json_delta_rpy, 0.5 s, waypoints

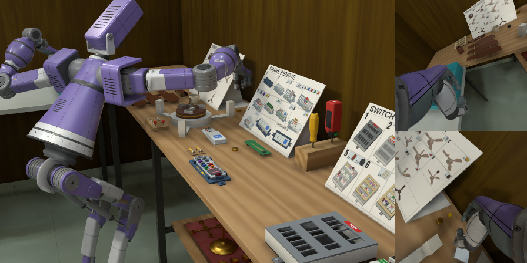R 627 -381 121, -1 0 -100, 100 -6 -1, 10, tips 18 29 107, 17 65 108, 6 43 74, -10 40 66. L 199 440 202, 0 0 -100, -100 9 0, 8, tips 18 -30 106, 18 -64 108, 6 -43 74, -10 -41 66. Base. Camera -1195 -1590 696, 73 59 -34, 62 -78 -3

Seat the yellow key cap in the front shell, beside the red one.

{"right": {"position": {"x": 84.7, "y": 5.2, "z": -87.1}, "rotation": {"roll": -0.5, "pitch": -0.4, "yaw": -0.5}, "thumb": {"thumb_x": 0.0, "thumb_y": -0.2, "thumb_z": 0.0}, "index": {"index_x": -0.1, "index_y": 0.0, "index_z": -0.1}, "middle": {"middle_x": 0.0, "middle_y": 0.1, "middle_z": -0.6}, "ring": {"ring_x": 0.0, "ring_y": 0.0, "ring_z": 0.1}}, "left": {"position": {"x": 0.1, "y": -0.2, "z": 0.0}, "grip": 0.09, "thumb": {"thumb_x": -0.1, "thumb_y": 0.2, "thumb_z": 0.1}, "index": {"index_x": -0.1, "index_y": 0.2, "index_z": 0.0}, "middle": {"middle_x": 0.0, "middle_y": -0.1, "middle_z": 0.2}, "ring": {"ring_x": 0.0, "ring_y": 0.1, "ring_z": -0.4}}, "base": {"forward": 0.1, "left": -0.2, "turn_left": 0.0}}
